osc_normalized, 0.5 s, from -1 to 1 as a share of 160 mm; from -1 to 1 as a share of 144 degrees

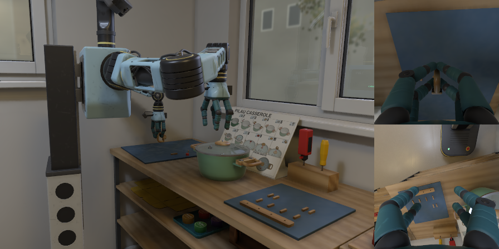R 354 -278 290, 0 0 -100, 0 100 0, 65, tips 19 -41 131, 19 40 131, -19 40 131, -19 -40 131. L 371 439 112, 0 0 -100, -10 99 0, 0, tips 19 6 131, 19 -7 131, -19 -6 131, -19 8 130. Base. Camera -91 -1147 446, 37 92 -16, 93 -37 1

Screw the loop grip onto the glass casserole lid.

[0.000, 0.002, 0.000, 0.000, 0.000, 0.000, -0.16, 0.000, 0.000, 0.000, 0.000, 0.000, 0.000, 0.000, 0.000, 0.000, 0.000, 0.000, 0.000, -0.073, 0.153, -0.225, 0.000, 0.000, 0.000, 1.00, 0.000, 0.000, 0.000, 0.000, 0.000, 0.000, 0.000, 0.000, 0.000, 0.000, 0.000, 0.000, 0.000, 0.000, 0.000]
